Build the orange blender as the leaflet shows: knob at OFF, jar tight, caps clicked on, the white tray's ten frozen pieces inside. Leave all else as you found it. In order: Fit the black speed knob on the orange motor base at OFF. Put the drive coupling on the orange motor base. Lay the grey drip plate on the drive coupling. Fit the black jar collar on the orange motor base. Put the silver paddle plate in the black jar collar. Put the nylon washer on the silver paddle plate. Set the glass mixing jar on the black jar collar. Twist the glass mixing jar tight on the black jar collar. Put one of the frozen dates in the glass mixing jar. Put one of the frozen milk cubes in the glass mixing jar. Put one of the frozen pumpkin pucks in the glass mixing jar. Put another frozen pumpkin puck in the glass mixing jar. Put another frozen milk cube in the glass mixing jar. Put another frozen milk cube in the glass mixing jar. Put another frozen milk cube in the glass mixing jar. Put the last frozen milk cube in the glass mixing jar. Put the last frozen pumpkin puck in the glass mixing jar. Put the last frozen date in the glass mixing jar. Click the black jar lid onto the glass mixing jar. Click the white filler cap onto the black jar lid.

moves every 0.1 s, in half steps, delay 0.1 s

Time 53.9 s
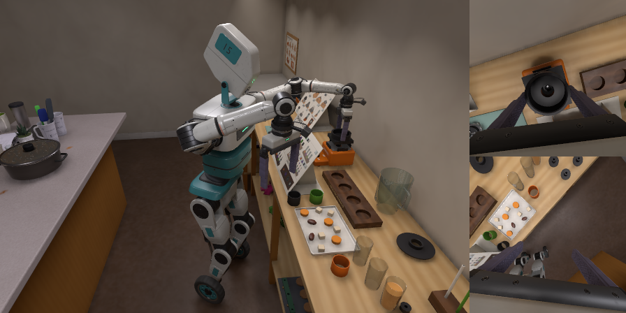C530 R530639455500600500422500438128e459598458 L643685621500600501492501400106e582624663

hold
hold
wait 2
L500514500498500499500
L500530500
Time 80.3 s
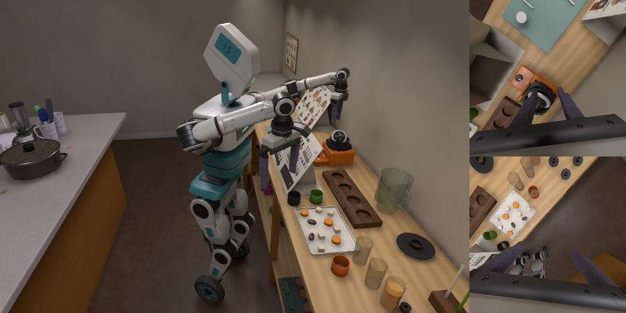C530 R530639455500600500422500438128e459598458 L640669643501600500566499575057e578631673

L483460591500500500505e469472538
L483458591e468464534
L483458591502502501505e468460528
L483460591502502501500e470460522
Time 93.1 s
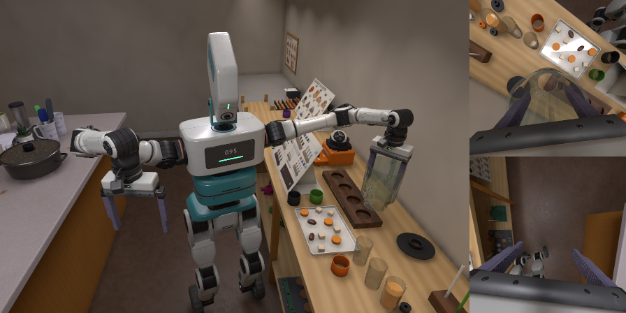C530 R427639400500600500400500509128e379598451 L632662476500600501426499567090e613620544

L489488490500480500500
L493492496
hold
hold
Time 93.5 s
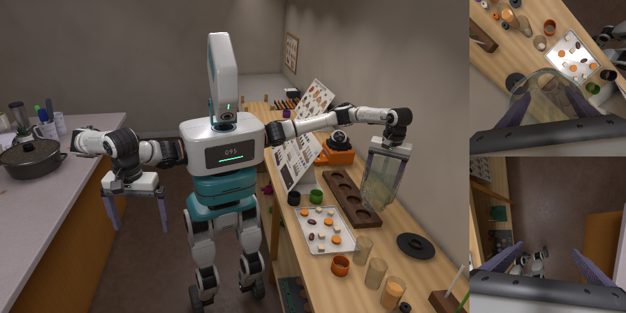C530 R427639400500600500400500509128e379598451 L629660474500600501415499553090e612619542

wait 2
B500500501
B500500504
B500500506
B500500509
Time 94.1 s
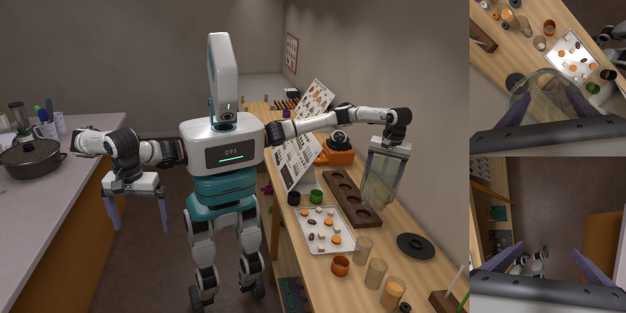C530 R428639400500600500400500509128e379598450 L629660474500600501415500553090e612619542

B500500511
B500500513
B500500514
B500500515
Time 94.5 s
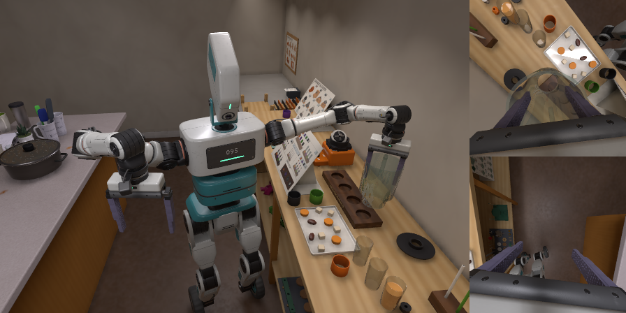C530 R432639398500600500400500506128e382598447 L631660479500600501414500550090e612619547

B500500516
B500500517
B500500517
B500500516
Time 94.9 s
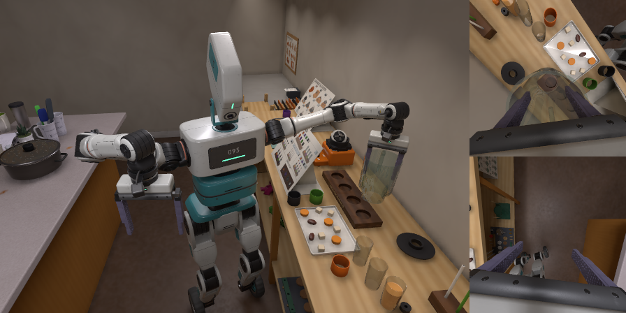C530 R438639396500600500400500501128e386598443 L633660486500600500411500547090e611619553

B500500515
B500500513
B500500512
B500500510
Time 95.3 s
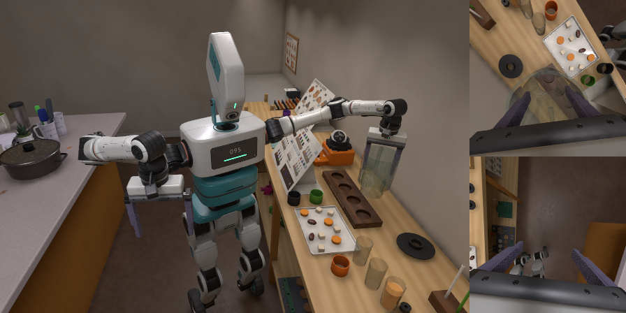C530 R445639395500600500400500496128e390598439 L636660494500600500409500542090e610619560

B500500508
B500500505
hold
B500500501
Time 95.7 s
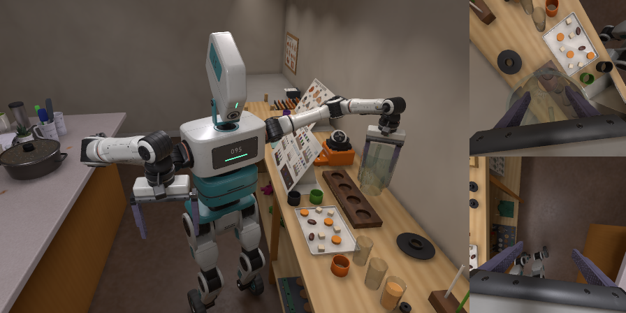C530 R449639394500600500400500494128e393598437 L636660498500600500408500540090e609619563

B500500503
B500500506
B500500508
B500500510
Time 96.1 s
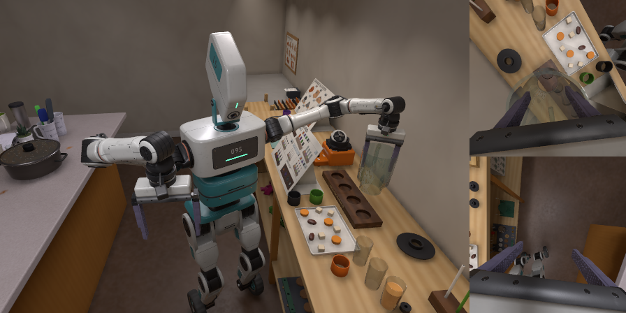C530 R450639394500600500400500493128e393598436 L637660500500600500408500539090e609619564

B500500512
B500500514
B500500515
B500500516
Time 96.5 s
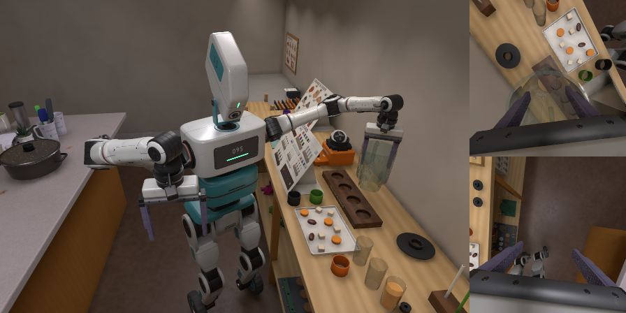C530 R455639393500600500401500489128e397598433 L638660506500600500406500535091e608619569

B500500516
B500500516
B500500516
B500500516
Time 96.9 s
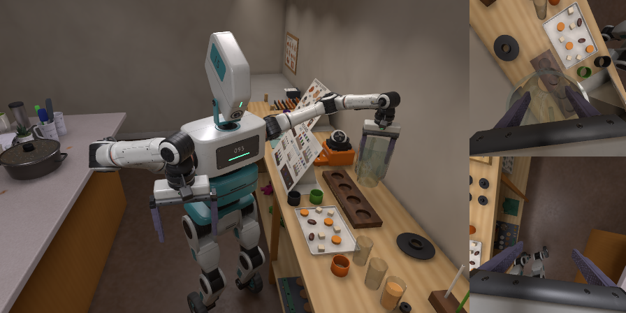C530 R462639392500600500401500484128e402598429 L639660514500600500405500531091e605619575

B500500514
B500500512
B500500511
B500500509
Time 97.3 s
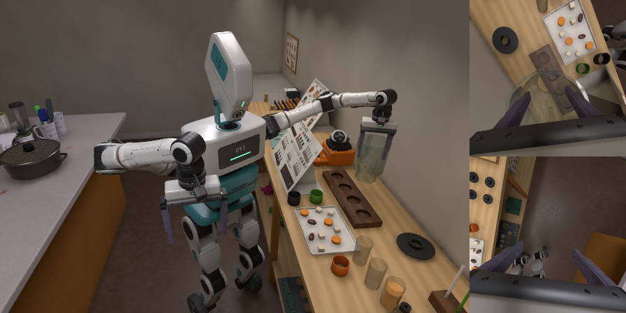C530 R467639391500600500402500480128e406598426 L639660520500600500404500527091e603619581

B500500506
B500500503
hold
B500500502
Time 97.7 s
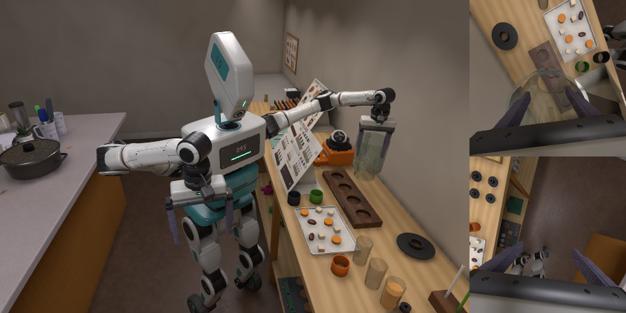C530 R471639391500600500402500478128e409598424 L640660524500600500403500525091e602619584

B500500505
B500500507
B500500509
B500500511
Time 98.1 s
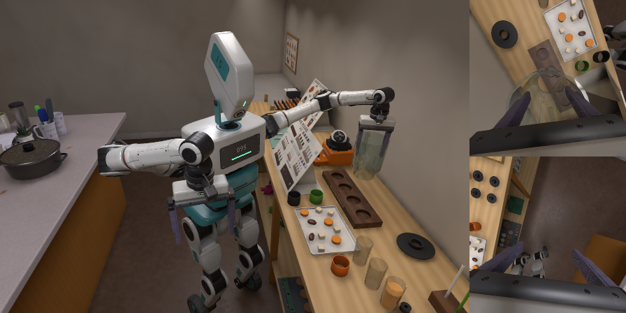C530 R472639391500600500403500477128e410598424 L640660526500600500403500523091e602619585

B500500514
B500500515
B500500516
B500500516
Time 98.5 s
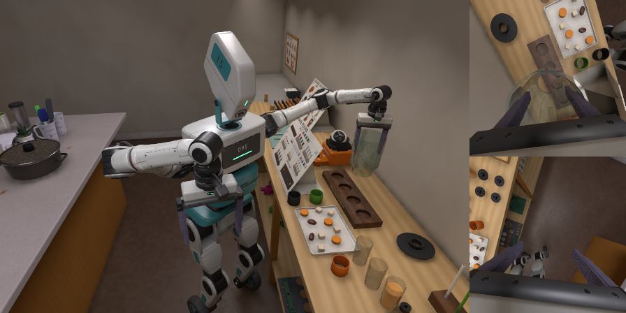C530 R478639391500600500404500473128e414598421 L640660533500600500402500519091e599619590

B500500516
B500500516
B500500516
B500500515
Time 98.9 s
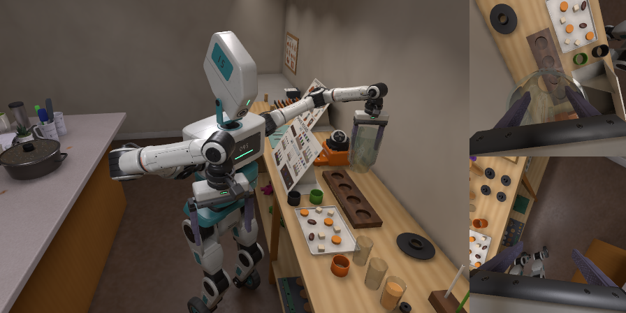C530 R485639391500600500405500468128e420598418 L639660541500600500401500515091e596619596

B500500513
B500500512
B500500510
B500500507
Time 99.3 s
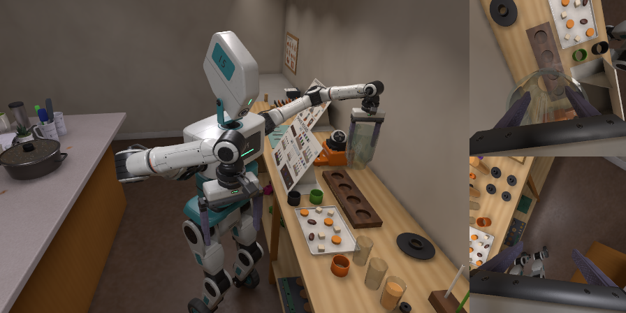C530 R491639392500600500407500464128e425598416 L639660548500600500401500510091e594619601

B500500504
hold
B500500502
B500500503
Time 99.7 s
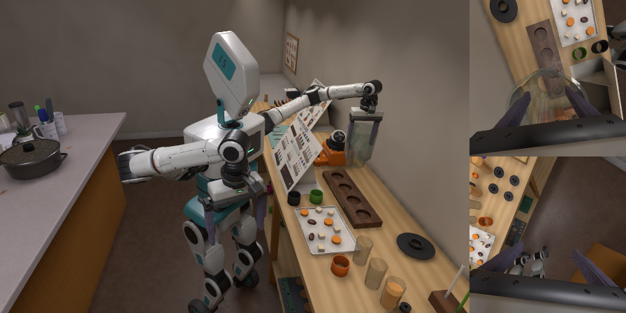C530 R493639392500600500407500463128e426598415 L639660550500600500400500509091e592619603

B500500506
B500500508
B500500511
B500500512
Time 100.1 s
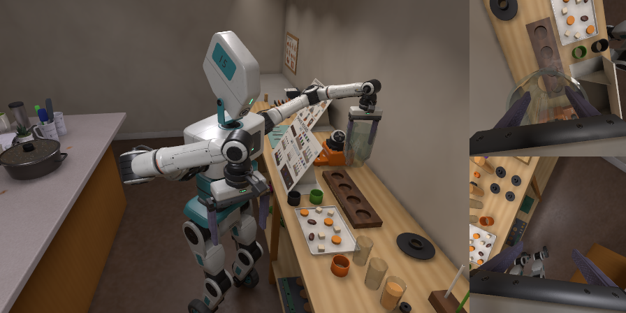C530 R495639392500600500408500461128e428598414 L638660553500600500400500507091e591619605

B500500514
B500500515
B500500516
B500500517
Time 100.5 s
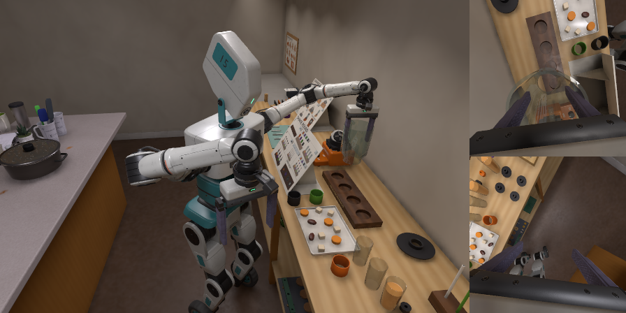C530 R501639393500600500409500458128e433598412 L637660559500600500400500503091e588619609

B500500517
B500500516
B500500515
B500500514
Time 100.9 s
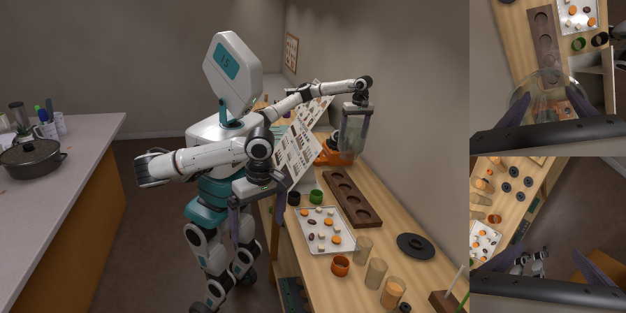C530 R508639395500600500412500453128e439598410 L636660568500600500400500498091e584619615

B500500512
B500500510
B500500508
B500500506
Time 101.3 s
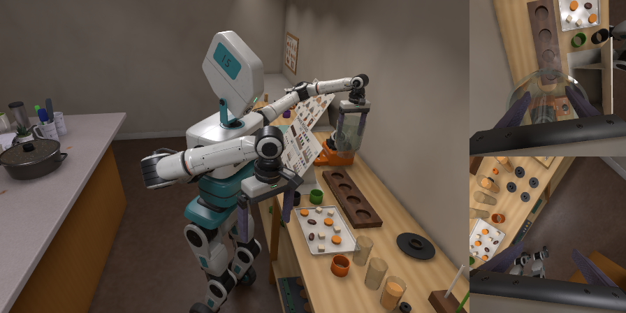C530 R513639396500600500413500450128e444598409 L634660573500600500400500495091e581619619

hold
B500500502
B500500505
B500500509
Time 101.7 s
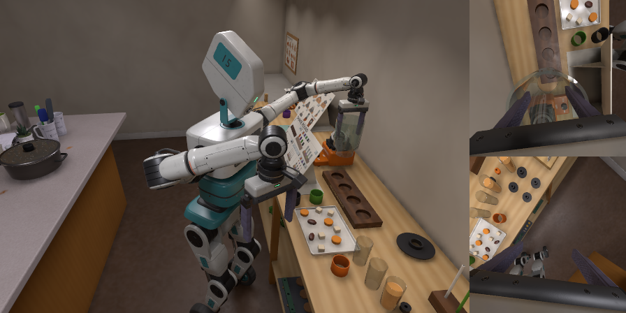C530 R515639396500600500414500449128e445598409 L634660576500600500400500493091e580619620

B500500512
B500500512
B500500509
hold
